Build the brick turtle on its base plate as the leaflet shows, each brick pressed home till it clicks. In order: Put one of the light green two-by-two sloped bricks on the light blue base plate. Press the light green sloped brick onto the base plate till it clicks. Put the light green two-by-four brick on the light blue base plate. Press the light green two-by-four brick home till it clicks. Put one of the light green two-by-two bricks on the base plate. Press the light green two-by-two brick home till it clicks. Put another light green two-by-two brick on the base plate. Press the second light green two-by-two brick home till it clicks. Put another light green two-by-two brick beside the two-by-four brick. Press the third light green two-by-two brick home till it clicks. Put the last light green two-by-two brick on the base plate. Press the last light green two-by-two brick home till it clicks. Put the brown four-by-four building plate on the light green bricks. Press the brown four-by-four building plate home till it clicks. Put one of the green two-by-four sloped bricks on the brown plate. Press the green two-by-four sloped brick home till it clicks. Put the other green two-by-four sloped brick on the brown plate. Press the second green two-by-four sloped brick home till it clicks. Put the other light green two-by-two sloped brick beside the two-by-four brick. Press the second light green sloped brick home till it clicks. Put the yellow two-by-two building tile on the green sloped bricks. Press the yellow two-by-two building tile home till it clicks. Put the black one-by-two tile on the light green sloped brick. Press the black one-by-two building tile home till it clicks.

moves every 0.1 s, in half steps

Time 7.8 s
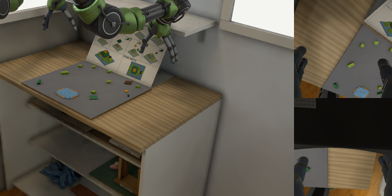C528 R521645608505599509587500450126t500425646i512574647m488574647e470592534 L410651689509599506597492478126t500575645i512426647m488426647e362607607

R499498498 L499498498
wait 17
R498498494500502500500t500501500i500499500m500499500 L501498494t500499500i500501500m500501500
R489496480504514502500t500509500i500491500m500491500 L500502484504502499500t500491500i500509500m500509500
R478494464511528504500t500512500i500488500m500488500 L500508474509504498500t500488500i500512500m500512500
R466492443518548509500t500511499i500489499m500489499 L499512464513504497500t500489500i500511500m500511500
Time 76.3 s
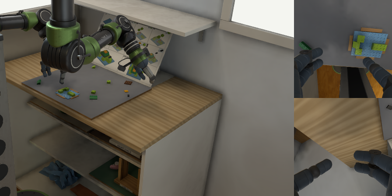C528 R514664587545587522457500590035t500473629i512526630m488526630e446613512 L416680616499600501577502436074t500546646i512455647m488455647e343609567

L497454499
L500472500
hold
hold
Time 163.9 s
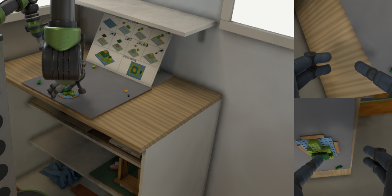C528 R427688598452579537437498422074t500454645i512545647m488545647e450608485 L395664661512587549530543415037t500528630i512473631m488473630e356611568

R490518506
R490520506
R490520506
R488524507t500499501
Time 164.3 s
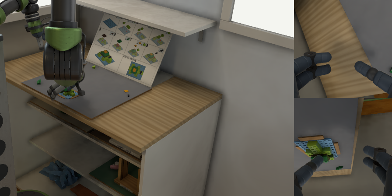C528 R426689598452578539437500422073t500455645i512545647m488545647e450608486 L395664661512587549530543415037t500528630i512473631m488473630e356611568

R488522507
hold
hold
Rt500497502
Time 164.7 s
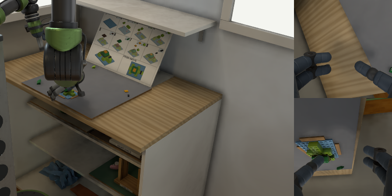C528 R427690599453578541436502423072t500456645i512545647m488545647e450608486 L395664661512586549530544415037t500528630i512473631m488473630e356611568

R489512502t500496502
R493504500
R496496498t500495502
R500488496t500495501
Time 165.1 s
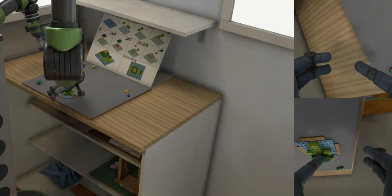C528 R427689598452578540437501423073t500455646i512545647m488545647e450608485 L395664661512587549530543415037t500528630i512473631m488473630e356611568

R503482493
R505478492495498499500
R503474498486498488500t500501499
R501470509478500476500t500502499
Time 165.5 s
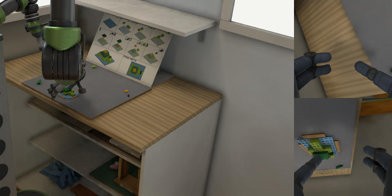C528 R427687598452579538437499422077t500451647i512545647m488545647e450608484 L395664662512587548530543415037t500528630i512473631m488473630e356611568

R496466521471500464500t500502499
R497466525469500460500
R497472523475500471500
hold
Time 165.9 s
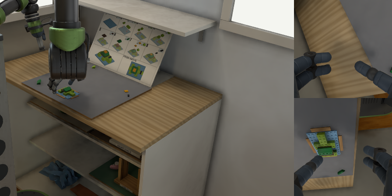C528 R427682601468592524438499422074t500454645i512545647m488545647e452610492 L395664661512587548530543415037t500528630i512473631m488473630e356611568

R499492503493500492500
R499498498
hold
hold
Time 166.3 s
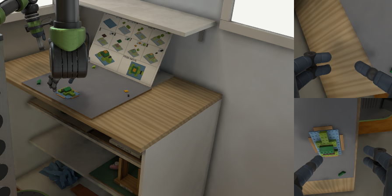C528 R427681601471593521437498422074t500454645i512545647m488545647e452610494 L395664661512587548530543415037t500528630i512473631m488473630e356611568

R510486494509510495500t500504497i500496496m500496496 L500502493499514505500
R522474489516524492500t500512486i500488486m500488486 L502504485498528513500
R537468480521544492500t500513485i500488485m500488485 L503510477499548522500
R548468475523564495500t500511488i500490489m500489489 L504514472500564528500
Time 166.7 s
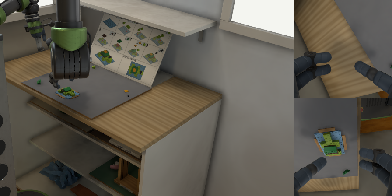C528 R429679600475593527433503426056t500462638i512535638m488536638e454609490 L395665660513587547522544413037t500528630i512473631m488473630e355611568

R557470475520576502500t500510495i500490495m500490496 L503518470503574531500
R562474474519584507500t500510498i500490498m500490498 L503520470504578533500
R563478476515586514500t500509499m500492499 L501520471504580533500
R561480477514586520500t500505498i500496499m500496499 L502522473505580532500
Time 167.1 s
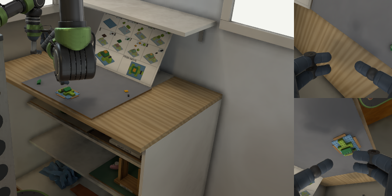C528 R439675596489589545407508463029t500476629i512523631m488523630e458607486 L396668655516589542475545414037t500528630i512473631m488473630e354611569

R560484475513586525500t500503500i500497500m500497500 L502522473507580531500
R560486475512586528500t500503499i500497499m500498499 L502522473508580533500
R559486474511584530500t500509496i500493497m500493497 L502522473510580532500
R560486475510582532500t500501500i500499500m500499500 L502522473511580530500
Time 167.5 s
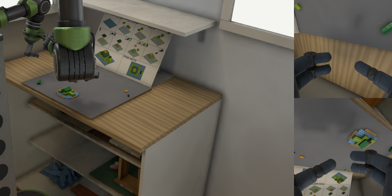C528 R449672593500584554400495508020t500482628i512519629m488519629e457607484 L397671651519591538435540436037t500528630i512473631m488473630e351611569

R560488475511582533500t500505498i500496499m500495499 L501522471510580529500
R558488476509582534500t500497503i500502502m500502502 L502524473510582529500
R558488476510582536500t500502500i500498500m500498500 L502524473510582529500
R558488476508580537500t500497502i500501501m500502501 L502524473508582528500
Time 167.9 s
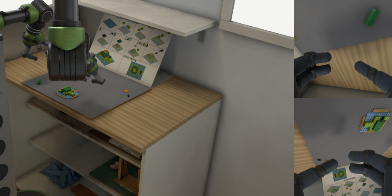C528 R457671590507582556413478544017t500483628i512517630m488517630e452607483 L397674648520591535411532467037t500528630i512473631m488473630e346610567

R558488476508580537500m500501501 L502524473508582528500
R558490476508580537500i500501501 L505524474507582526500
R558490476508580537500 L504526472506582525500
R561490477508580537500 L502526473503582524500
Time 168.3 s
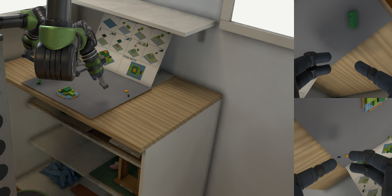C528 R468669586516582555449459576019t500481629i512518630m488518631e445607483 L398679643521593529403517515037t500528630i512473631m488473630e341609566

R561490477507582535500 L502526473500584523500
R561490477508582533500 L502526473499584522500
R561490477508582533500 L503526475496584521500
R561490477509582530500 L502528473494584518500
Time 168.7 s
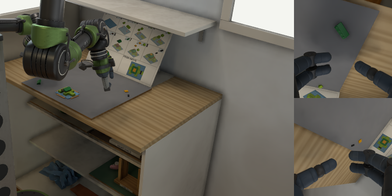C528 R476667583523583551488450586020t500481629i512518631m488518631e439608487 L398683639521596520415507551037t500528630i512473631m488473630e337607565

R563490476509584530500 L504532472492584514500
R563492476509584527500 L504534472491582512500
R564492475510586524500 L504536472491570508500
R564492475509586523500 L503536475491554505500
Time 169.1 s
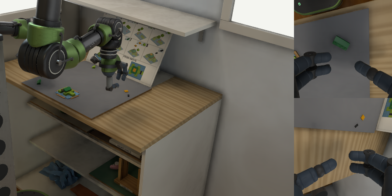C528 R487666579532585542539448576020t500481629i512518631m488518631e435609493 L399688634518598506448505585037t500528630i512473631m488473630e335606563

R569492475510586517500 L500526481495534503500
R569492475508584514500
R567492476504572507500 L500506496
R559492478498556501500
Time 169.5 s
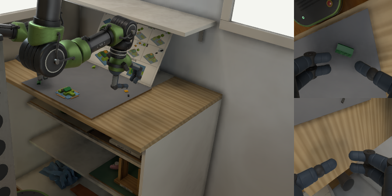C528 R498665575541586530572450548020t500481629i512518631m488518631e434611499 L399692632517598501461506592037t500528630i512473631m488473630e335606562

R542494484497536499500
hold
hold
hold
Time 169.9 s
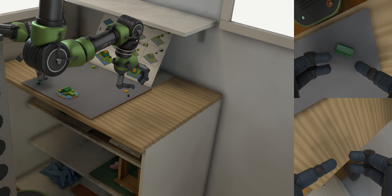C528 R503664573545587522578450538020t500481629i512518631m488518631e435611502 L399692632518598501462506592037t500528630i512473631m488473630e335606562

hold
L498504497
L496510493
L496518493
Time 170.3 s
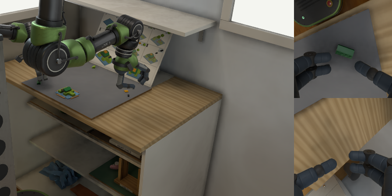C528 R503664573545587522578450537020t500481629i512518631m488518631e435611502 L399693632518598501461506592037t500528630i512473631m488473630e335606562

L497524495
L498526497
L499524498
L500518500
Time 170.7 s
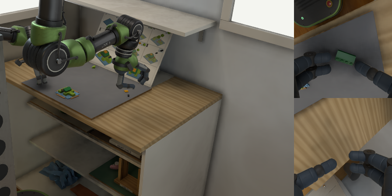C528 R503664573545587522578450537020t500481629i512518631m488518631e435611502 L399696631518598501461506592037t500528629i512473631m488473630e335606563

hold
L499506498
hold
L499504498497502499500
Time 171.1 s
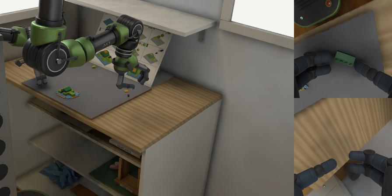C528 R503664573545587522578450537020t500481629i512518631m488518631e435611502 L399697631518598501461506592037t500527629i512473631m488473630e336606563

hold
Lt500502502
hold
hold
Lt500498501i500504500m500504500
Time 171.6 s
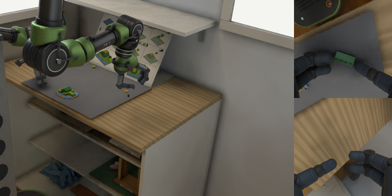C528 R503664573545587522578450537020t500481629i512518631m488518631e435611502 L399697631518598501462506592036t500527629i512473631m488473631e336606563

Lt500496501i500505500m500505500
Li500505500m500505500
Lt500496501i500505500m500505500
Lt500500501i500501500m500501500
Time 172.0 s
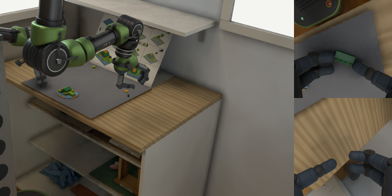C528 R503664573545587522578450537020t500481629i512518631m488518631e435611502 L399697632518598501462506592027t500523629i512478631m488479630e336606563

Lt500499499i500501499m500501499
Lt500498499i500501499
L498496497t500497499i500502499m500501499
L498488497t500498500m500501500
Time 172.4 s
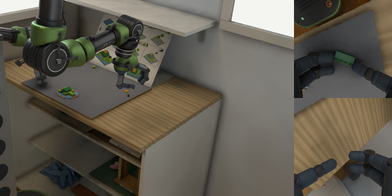C528 R503664573545587522578450537020t500481629i512518631m488518631e435611502 L399697631518598500462507592026t500522628i512478630m488480630e336607563

L498478497
L502472496500502500500
L518470487503512501500t500499500
L539472476504526500500
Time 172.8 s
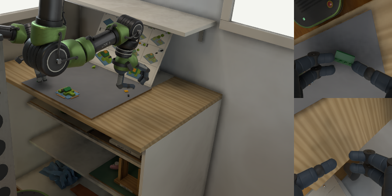C528 R503664573545587522578450537020t500481629i512518631m488518631e435611502 L400693630518598500465506593026t500523629i512478630m488481630e335606562

L562474463509544499500
L578478451508560498500
L586480446506570499500
L591482442502576499500
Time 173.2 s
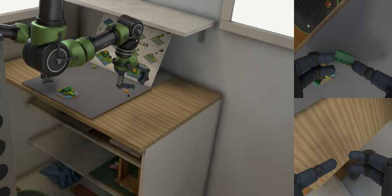C528 R503664573545587522578450537020t500481629i512518631m488518631e435611502 L411690623518598499494502600026t500523629i512478630m488481630e330606568

L594484443498578501500
L594488443495576503500
L586494448493564504500
L572502457494550501500t500498499
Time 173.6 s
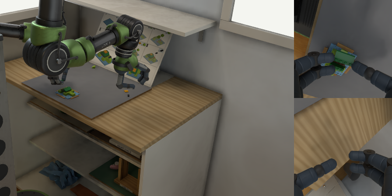C528 R503664573545587522578450537020t500481629i512518631m488518631e435611502 L425688615513599491532505595026t500523629i512478630m488481630e333608575

L545512470496530500500i500503499
L523520484497516499500i500502500
L509516492t500499500
hold
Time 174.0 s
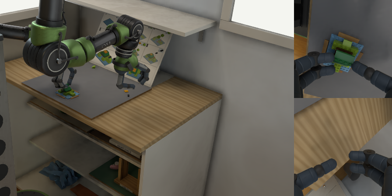C528 R503664573545587522578450537020t500481629i512518631m488518631e435611502 L429690612512598488541506591026t500522629i512478631m488481630e337609577

L499504498
hold
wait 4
L501502497
L500502496500498500500
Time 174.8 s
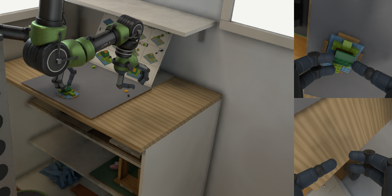C528 R503664573545587522578450537020t500481629i512518631m488518631e435611502 L429691612513598488541506591026t500523629i512478631m488481630e337609577

L501504495
L501504495
L501506497
L501508497
